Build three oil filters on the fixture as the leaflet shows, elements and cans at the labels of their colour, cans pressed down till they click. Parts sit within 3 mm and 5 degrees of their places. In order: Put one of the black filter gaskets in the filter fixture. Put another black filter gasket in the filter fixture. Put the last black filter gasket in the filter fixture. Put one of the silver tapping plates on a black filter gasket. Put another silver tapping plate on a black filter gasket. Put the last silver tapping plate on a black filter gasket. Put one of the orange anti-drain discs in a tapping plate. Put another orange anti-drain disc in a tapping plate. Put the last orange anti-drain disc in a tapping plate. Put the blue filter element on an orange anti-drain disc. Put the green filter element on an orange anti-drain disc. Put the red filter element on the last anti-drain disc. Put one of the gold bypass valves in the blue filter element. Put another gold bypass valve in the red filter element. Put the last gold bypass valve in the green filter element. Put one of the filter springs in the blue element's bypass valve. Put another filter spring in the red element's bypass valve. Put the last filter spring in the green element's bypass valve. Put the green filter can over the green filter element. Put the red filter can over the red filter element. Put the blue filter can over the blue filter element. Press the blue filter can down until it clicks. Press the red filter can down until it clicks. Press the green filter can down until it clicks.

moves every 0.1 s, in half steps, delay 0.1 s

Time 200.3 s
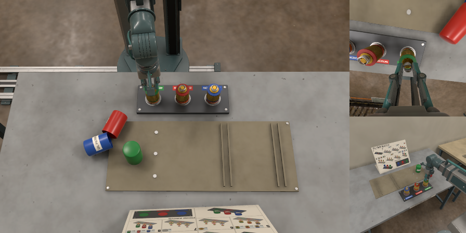C565 R477764402500600501401500484023e474707427

R500512500
R500512500
hold
hold
hold
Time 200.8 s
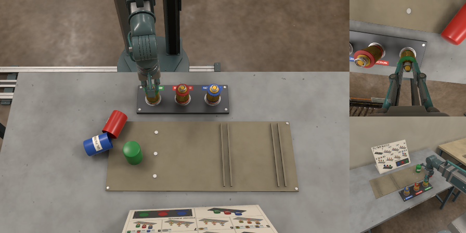C565 R477766402500600500401500484023e474709427

R500500500498500500512
hold
hold
hold
R500498500500500500540
R500484500500500500540
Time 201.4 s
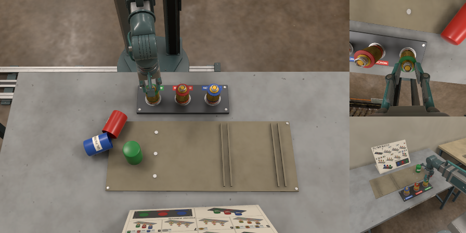C565 R477766402500600500401500484036e474709427

R499468496502500500537
R492448472
R485438441
R474446408
R468462386
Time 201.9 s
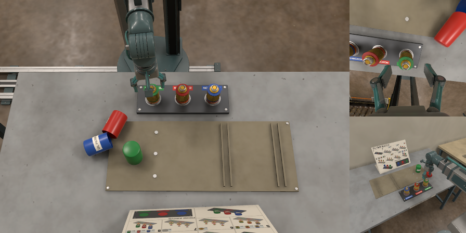C565 R476758397500600500401500484077e474703423

R463480373
R464490367
R462496366
R464500367
R464506369
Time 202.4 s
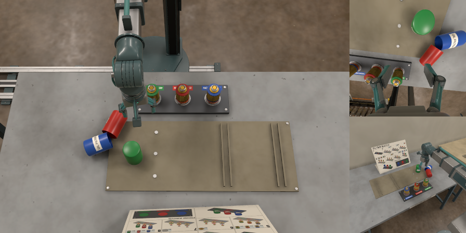C565 R468754370500600501401500484077e468699397

R465514375
R471528399
R479540428
R488540462
R495532485
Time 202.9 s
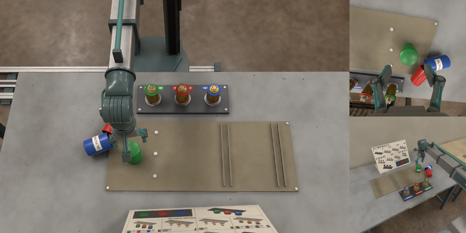C565 R462759348500600501401500484077e462702373

R499520496
R500512500
hold
R500502500
hold
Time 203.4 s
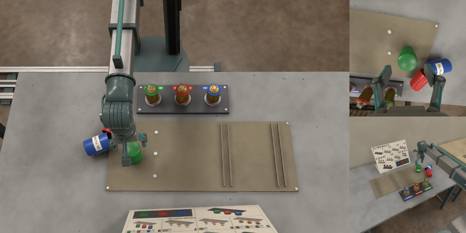C565 R462762347500600500401500484077e462706371

hold
R501508506494500499500
R500518510490500500500
R500536510484500500500
R500550502480500499500
R500556498482500498500
R499552496
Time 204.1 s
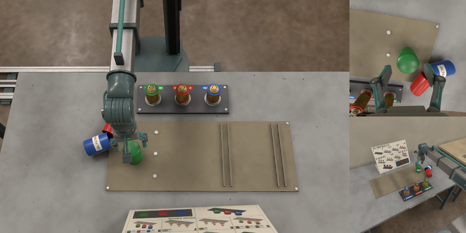C565 R462767348500600493401499484077e462710377

R499536496
R499526496
R500514498
R500508498
R500504500
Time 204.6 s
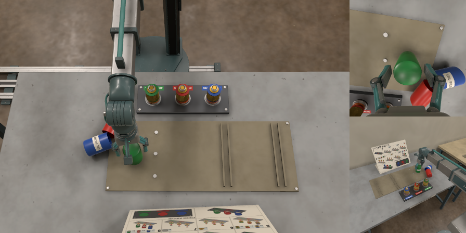C565 R461775347501599488401499484077e461717379

R500502500500500500472
hold
hold
hold
hold
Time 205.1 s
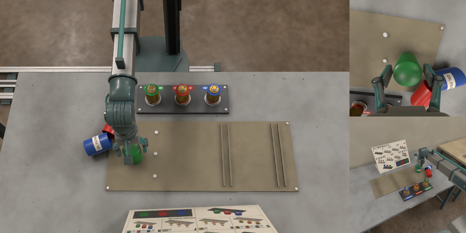C565 R462776347501599488401499484069e461718379

hold
hold
hold
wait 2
R502484500
R503464505
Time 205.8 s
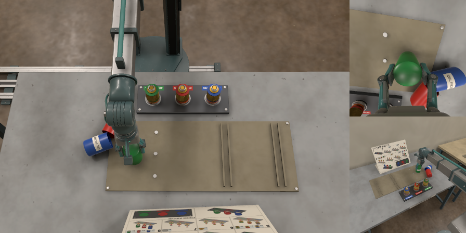C565 R461776347501599488401499484058e461718379

R508436526502500500500
R514418554504500501500
R524416585506500501500
R529424607508500502500
R534436622508500500500
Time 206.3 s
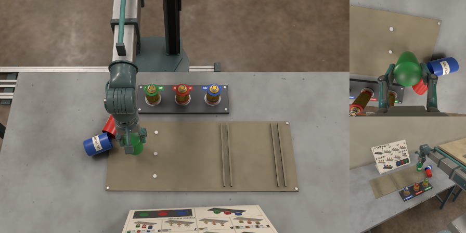C565 R464763354501599489401499484058e463707385

R537444627508500500500
R536448631508500500500
R536452631508500500500
R538458634508500500500
R536470629508500500500
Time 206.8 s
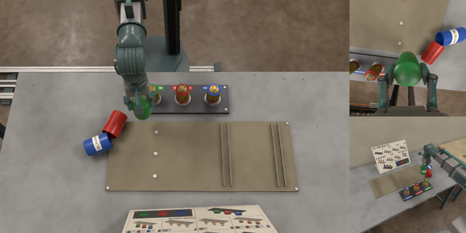C565 R471751381500600495401499484058e470697409

R530498605508500500500
R522526575
R512540540
R504536517
R501524504502500500500
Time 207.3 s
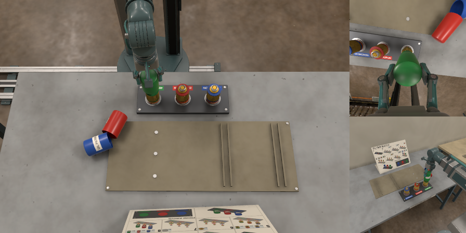C565 R477751401500600499401500484058e474697426

R500514500
hold
R500504500
hold
hold
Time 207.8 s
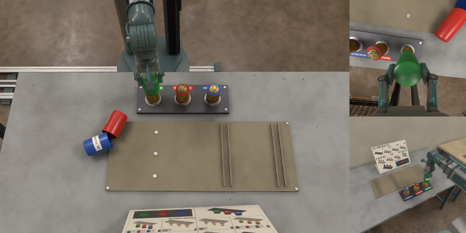C565 R477754402500600500401500484058e474700427

hold
R500500500
R500498500
R500498500494500499500
R500498500488500499500
R500498500482500498500
R500500500482500500500
R500510500486500499500
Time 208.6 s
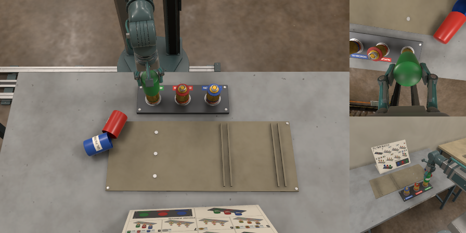C565 R477754402501600493401500484058e474700430

R500520500
R500534500
R500544500
R500554500
R500560500
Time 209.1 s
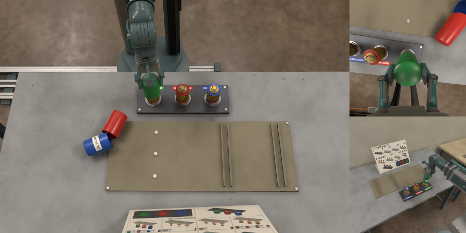C565 R477760402501599489401499484058e474704433

R500552500
R500540500
R500526500
R500518500
R500514500
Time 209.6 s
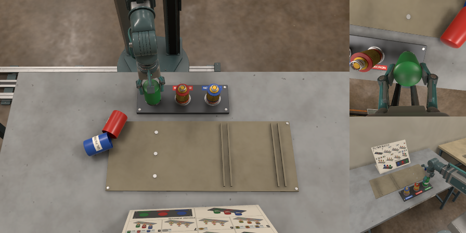C565 R477770402501599489401499484058e474712433

R500512500
hold
hold
R500504500
hold
hold
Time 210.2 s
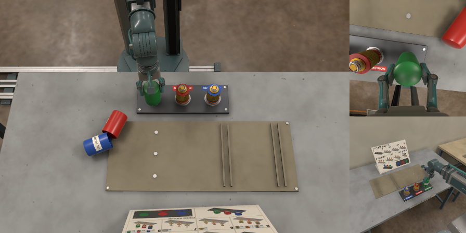C565 R477771402501599488401499484058e474714433

R500500500
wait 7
R500500500500500500517
hold
hold
hold
hold
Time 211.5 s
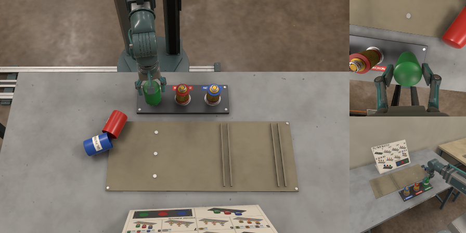C565 R477771402501599488401499484073e474713433

hold
R500496500
R500484500
R498468500
R495444497496506501500
R484430490491514504500
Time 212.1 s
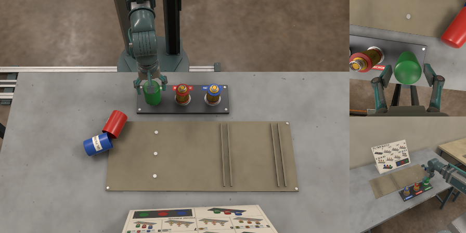C565 R477769402501599488401499484075e474712433

R462438477485524505500
R443460462480532508500
R429484453476536507500
R421498449472538506500
R421508449470538504500
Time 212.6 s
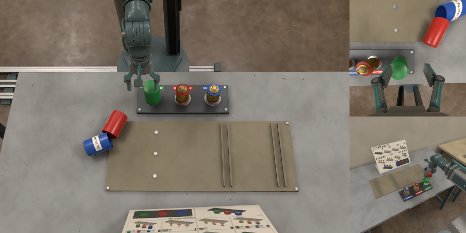C565 R469758397495597478400495501075e470704434

R421512449470538504500
R423518450471538502500
R429524453471536502500
R443530461473530500500
R461532471477524501500
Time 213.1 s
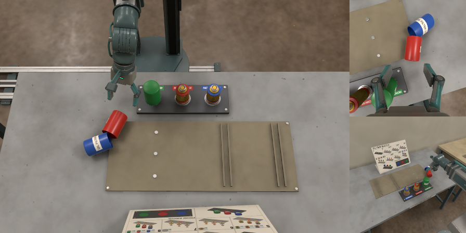C565 R453761386485591461404496529075e462709433

R480530481485516501500
R490524490
R497516495496504499500
R498510498
R500506500
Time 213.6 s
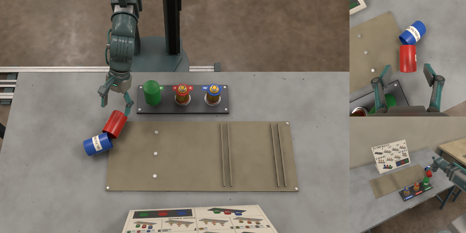C565 R447767382480587454409500540075e460716433

hold
R500502500
hold
hold
R498512498
R497528495502500500500
